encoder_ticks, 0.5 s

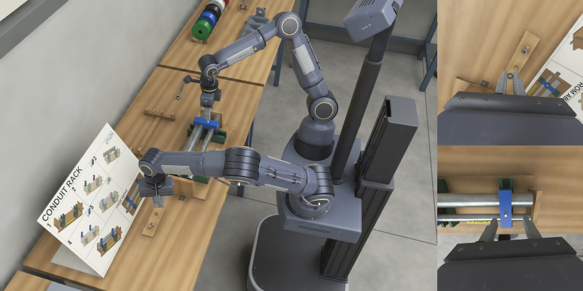R joints -7 33 15 88 151 -69 31, 492 -121 148, 0 0 -100, 2 -100 0, 56. L joints 17 44 18 73 145 -67 119, 568 298 67, 0 0 -100, 95 31 0, 12. Torso joints 508. Base. Camera 193 1067 1245, 15 -67 -73, -97 -23 1
1969,2425,2213,3053,3768,1259,2403,56,2244,2547,2251,2883,3693,1286,3400,12,508,0,0,2048

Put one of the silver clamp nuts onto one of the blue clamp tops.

2061,2373,2263,3074,3754,1238,2108,56,2167,2495,2318,2919,3682,1211,3289,8,508,0,0,2048
